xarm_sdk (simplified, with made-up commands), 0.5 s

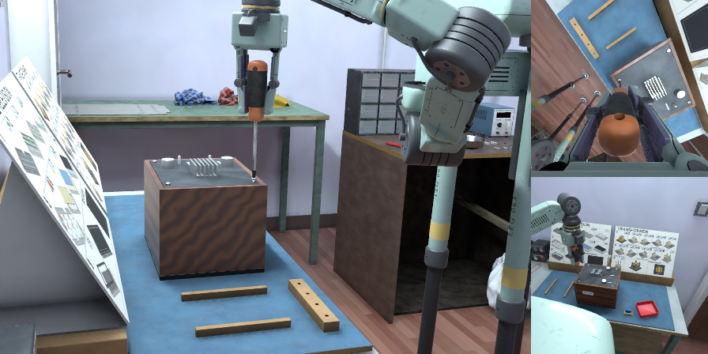R 604 70 307, 0 0 -100, 87 -50 0, 29. Base. Camera 868 1120 441, -25 -94 -24, -97 25 4
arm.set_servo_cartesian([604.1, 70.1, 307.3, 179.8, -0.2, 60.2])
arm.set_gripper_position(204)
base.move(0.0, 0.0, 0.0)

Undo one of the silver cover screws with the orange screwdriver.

arm.set_servo_cartesian([606.0, 69.5, 306.3, 179.9, -0.2, 116.3])
arm.set_gripper_position(0)
base.move(-0.1, 0.1, 0.0)
